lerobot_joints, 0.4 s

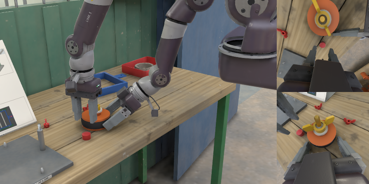R joints -35 57 63 44 0 -34 0, 502 119 821, 63 44 -64, 57 -82 0, 94. L joints 5 49 36 65 0 29 -86, 506 227 874, 1 0 -100, -99 -15 -1, 42. Torso joints 812. Base. Camera -71 905 1312, 46 -80 -38, -87 -50 -1
{"right_j1.pos": -34.9, "right_j2.pos": 56.6, "right_j3.pos": 62.7, "right_j4.pos": 44.2, "right_j5.pos": 0.1, "right_j6.pos": -34.2, "right_j7.pos": -0.1, "right_grip.pos": 100, "left_j1.pos": 4.8, "left_j2.pos": 49.0, "left_j3.pos": 36.3, "left_j4.pos": 65.5, "left_j5.pos": -0.1, "left_j6.pos": 28.7, "left_j7.pos": -86.0, "left_grip.pos": 45, "t1.pos": 811.8, "forward.pos": 0.0, "left.pos": 0.0, "turn_left.pos": 0.0}

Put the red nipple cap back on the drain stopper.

{"right_j1.pos": -34.9, "right_j2.pos": 56.7, "right_j3.pos": 62.8, "right_j4.pos": 44.2, "right_j5.pos": 0.1, "right_j6.pos": -34.3, "right_j7.pos": -0.2, "right_grip.pos": 100, "left_j1.pos": 5.4, "left_j2.pos": 51.0, "left_j3.pos": 36.4, "left_j4.pos": 64.3, "left_j5.pos": 0.0, "left_j6.pos": 27.7, "left_j7.pos": -86.0, "left_grip.pos": 45, "t1.pos": 811.8, "forward.pos": 0.0, "left.pos": -0.1, "turn_left.pos": 0.0}
